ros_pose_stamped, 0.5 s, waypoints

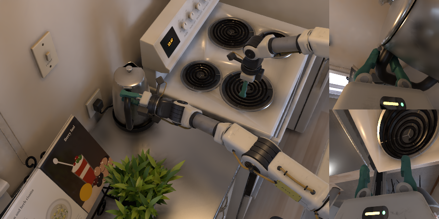R 484 -238 123, 0 0 -100, 0 -100 0, 72. L 814 57 208, 99 12 1, 4 -20 -98, 19. Camera 280 748 1290, 29 -52 -80, -89 -46 -2
right_pose: {position: {x: 0.4840, y: -0.2379, z: 0.1231}, orientation: {x: -1.000, y: 0.001, z: 0.001, w: 0.000}}
right_gripper: {position: 0.0720}
left_pose: {position: {x: 0.8144, y: 0.0573, z: 0.2079}, orientation: {x: -0.571, y: 0.410, z: -0.523, w: 0.482}}
left_gripper: {position: 0.0188}

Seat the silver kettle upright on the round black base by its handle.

right_pose: {position: {x: 0.4826, y: -0.2377, z: 0.1239}, orientation: {x: -1.000, y: 0.001, z: 0.001, w: 0.000}}
left_pose: {position: {x: 0.8132, y: 0.0560, z: 0.2029}, orientation: {x: -0.553, y: 0.467, z: -0.468, w: 0.506}}
left_gripper: {position: 0.0000}
